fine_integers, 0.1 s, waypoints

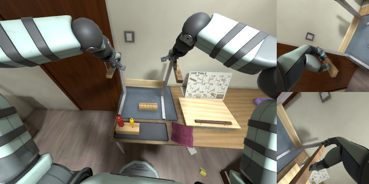R 625 -143 540, 17 -26 -95, 98 18 13, 76, tips 13 -4 104, 20 83 105, 5 86 105, -8 34 55. L 546 173 543, 17 25 -95, -97 20 -13, 18, tips 13 -24 104, 20 -54 105, 5 -55 105, -8 -34 55. Base. Head 6 48. Camera 134 8 821, 67 6 -74, 10 -100 0
62528,-14329,53989,18386,21638,-1251,7616,1253,-442,10428,2022,8254,10517,518,8615,10526,-848,3401,5533,54570,17253,54286,-18194,21805,1181,1754,1254,-2448,10420,2023,-5448,10496,545,-5475,10519,-825,-3393,5541,0,0,0,968,8346

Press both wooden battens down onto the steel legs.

62609,-14681,51593,18371,21643,-1261,4910,1254,1068,10444,2024,6810,10528,516,7192,10525,-878,3414,5506,54482,17922,51849,-18193,21800,1192,1764,1264,-2427,10423,2028,-5466,10501,524,-5461,10474,-823,-3393,5552,46,-34,-6,968,8346
